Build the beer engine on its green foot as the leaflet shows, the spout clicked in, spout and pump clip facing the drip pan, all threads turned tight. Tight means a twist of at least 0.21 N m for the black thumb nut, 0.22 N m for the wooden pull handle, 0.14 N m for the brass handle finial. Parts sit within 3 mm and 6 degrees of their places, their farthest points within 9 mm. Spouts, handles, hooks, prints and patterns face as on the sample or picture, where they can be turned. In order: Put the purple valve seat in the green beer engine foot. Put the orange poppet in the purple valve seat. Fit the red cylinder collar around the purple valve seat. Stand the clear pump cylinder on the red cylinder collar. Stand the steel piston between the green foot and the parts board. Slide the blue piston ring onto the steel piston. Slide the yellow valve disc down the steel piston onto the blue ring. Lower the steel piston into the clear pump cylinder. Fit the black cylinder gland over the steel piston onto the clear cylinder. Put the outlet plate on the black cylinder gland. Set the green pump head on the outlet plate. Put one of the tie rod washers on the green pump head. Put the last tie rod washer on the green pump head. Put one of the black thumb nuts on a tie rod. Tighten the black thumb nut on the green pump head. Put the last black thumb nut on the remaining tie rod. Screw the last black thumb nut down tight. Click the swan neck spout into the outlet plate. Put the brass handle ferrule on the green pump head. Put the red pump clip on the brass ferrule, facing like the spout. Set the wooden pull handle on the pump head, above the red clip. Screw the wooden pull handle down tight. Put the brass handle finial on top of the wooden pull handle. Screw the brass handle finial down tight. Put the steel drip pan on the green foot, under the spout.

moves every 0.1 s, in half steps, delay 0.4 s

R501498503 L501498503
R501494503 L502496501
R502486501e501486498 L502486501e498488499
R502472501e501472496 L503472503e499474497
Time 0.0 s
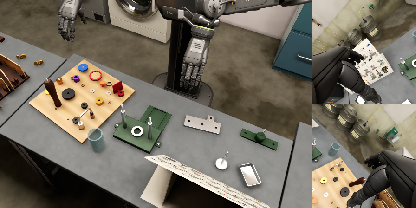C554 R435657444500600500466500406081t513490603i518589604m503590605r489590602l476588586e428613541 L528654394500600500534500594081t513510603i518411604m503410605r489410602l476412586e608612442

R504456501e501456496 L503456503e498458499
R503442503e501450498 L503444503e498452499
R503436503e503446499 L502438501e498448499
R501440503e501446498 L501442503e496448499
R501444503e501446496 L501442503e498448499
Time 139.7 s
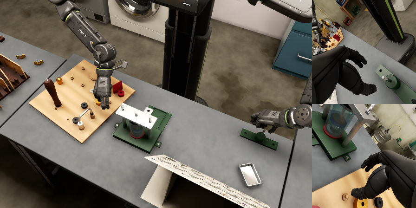C554 R456728420500600500488500401050t513508604i520570605m505570605r492534556l482533550e411655496 L608718387499600500573501432049t513492605i520430605m505429605r492466555l482467550e635626422

hold
hold
hold
L497498503
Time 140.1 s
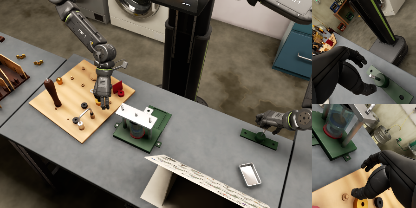C554 R456728420500600500488500401050t513508604i520570605m505570605r492534556l482533550e411655496 L611721388500600500569500428049t513492605i520430605m505429605r492466555l482467550e634627421

hold
L497498503
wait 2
L499514502
L499532502
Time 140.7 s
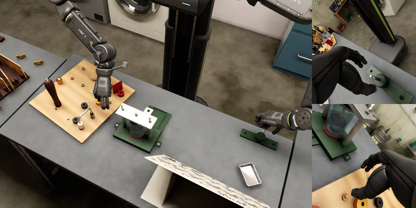C554 R456728420500600500488500401050t513508604i520570605m505570605r492534556l482533550e411655496 L610721388500600500569500428049t513492605i520430605m505429605r492466555l482467550e634627421

L499552502
L499562502
L499564502
L499560502
L499546502498502499500
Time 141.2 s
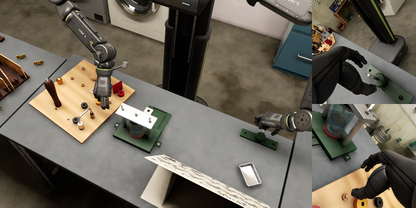C554 R456728421500600500488500401050t513508604i520570605m505570605r492534556l482533550e411655496 L610724388500600500569500428049t513492605i520430605m505429605r492466555l482467550e633628420

L499532504
L499516504
hold
L499500502
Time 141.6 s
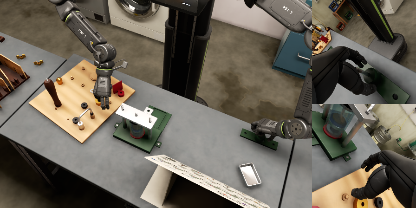C554 R456728420500600500488500401050t513508604i520570605m505570605r492534556l482533550e411655496 L610735388500600501569501428049t513492605i520430605m505429605r492466555l482467550e628634415

Lt500497500i500503500m500503500
Lt500495500i500505500m500505500
Li500505500m500505500
Lt500496500i500505500m500505500
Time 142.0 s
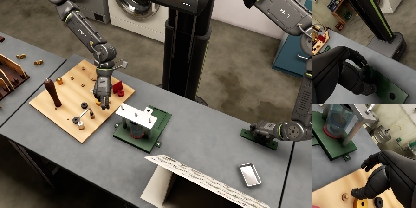C554 R456728420500600500488500401050t513508604i520570605m505570605r492534556l482533550e411655496 L610739388500600500569500428049t513492605i520430605m505430605r492466555l482467550e626637414

Lt500496500i500505500m500505500
Lt500496500i500505500m500505500
Lt500496500i500505500m500505500
Lt500501500i500505500m500501500
Lt500493499i500503499m500503499
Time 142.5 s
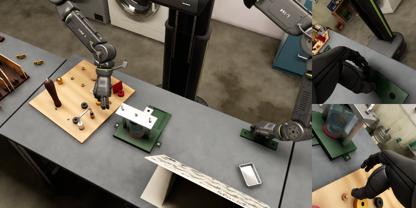C554 R456728420500600500488500401050t513508604i520570605m505570605r492534556l482533550e411655496 L610739387500600500569500427039t513487605i520435605m505435605r492466555l482467550e626637414

Lt501485497i499505499m500506498r500500498l500500498
L499496502t502478495i499508498m499509497
L497488503t502480495r500500497l501500498
L493476502t501480495i499511498m500511497l501499498
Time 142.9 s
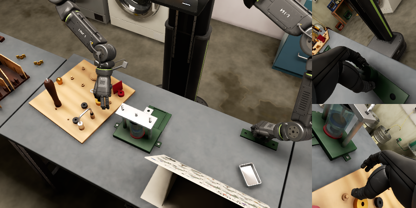C554 R456728420500600500488500401050t513508604i520570605m505570605r492534556l482533550e411655496 L610739388500600500569500427033t513485605i520440606m505439605r492466555l482467550e626637414

L476458503r500500498
L453446504t501481495r500500498l500500498
L423440505
L400442506t502481495m499511496r500500498l500500498
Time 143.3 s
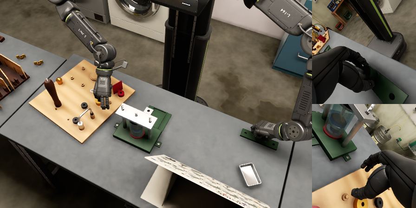C554 R456728420500600500488500401050t513508604i520570605m505570605r492534556l482533550e411655496 L610738388500600500569500427030t513482604i520440605m505439605r492466553l482467548e626637414

L383444505
L381446506r500500498l500499498
L379446505
L379446505
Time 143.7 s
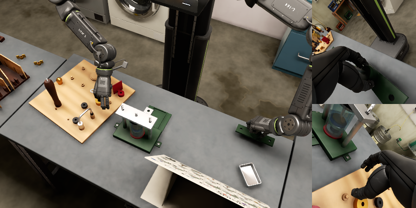C554 R456728420500600500488500401050t513508604i520570605m505570605r492534556l482533550e411655496 L599728388500600500569499427030t512482604i520440606m506440606r492466551l482467545e630631416

L378446507i498511497r500499499l500499499
L380446508
L380446508
L380446508e455492458
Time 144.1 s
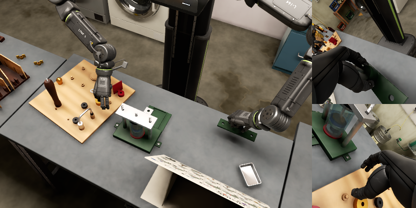C554 R456728420500600500488500401050t513508604i520570605m505570605r492534556l482533550e411655496 L578719388501600500569499427029t512482604i521440606m505440605r492466549l482466543e628629414

L379446505m500510497r500499499e444492453
L379448505e439494453
L381448506e435492454
L380448508e429490454
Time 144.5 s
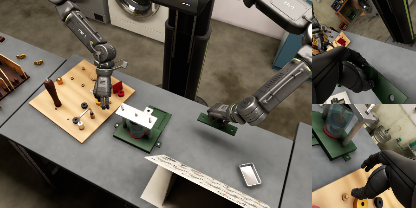C554 R456728420500600500488500401050t513508604i520570605m505570605r492534556l482533550e411655496 L560712389501600500569499427029t512482604i520441606m505440605r492465548l482465543e624629410

L380446508e424490457
L380446508e419490459
L381448506e412486461
L381450506e405484463
